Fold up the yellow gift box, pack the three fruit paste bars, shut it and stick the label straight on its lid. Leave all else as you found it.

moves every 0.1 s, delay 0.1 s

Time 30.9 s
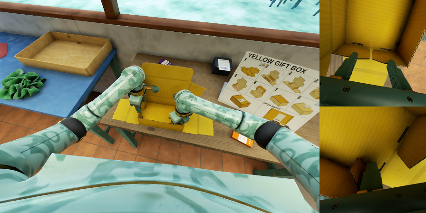C559 R523647317500600499588500548000e585586282 L474632338500600500479500402063e423593289 E506559

R497459505500512500500 L499507499
R513453513500512500500
R524458512500513500500
R537475508500512500500
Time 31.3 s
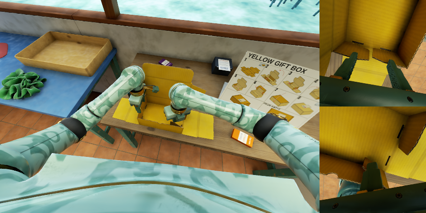C558 R520632317500600500596500528000e586580287 L474632338500600500479500402063e423593289 E506559

R549491504499511500500e539491483 L499507499500500500500
R555500502499511500500e540495475
R555504501500511500500e538494473
R554509501500512500500e534495471
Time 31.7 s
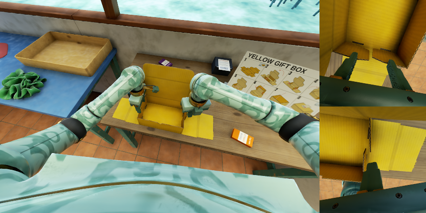C558 R539626319500600500599500511000e601575282 L474632338500600500479500402063e422593289 E506559

R552516500500512499500
R551521500500511499500
R548524500500511500500
R545527500500510500500
